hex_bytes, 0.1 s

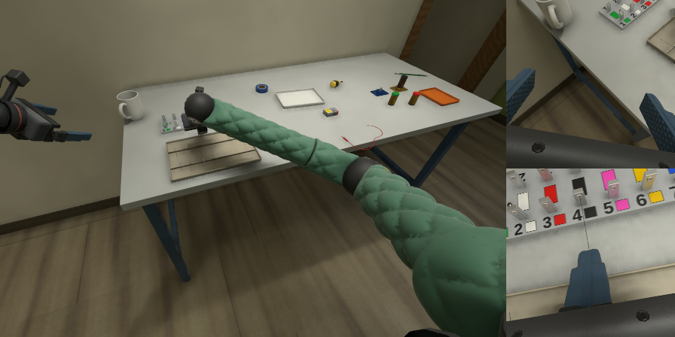R -197 510 729, -23 75 62, 94 0 34, 0. L -482 353 520, 15 63 76, 82 35 -45, 110. Camera 1350, 0 70 71, 100 0 0

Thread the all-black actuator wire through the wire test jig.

831801825800800800FFF800800800800800800000
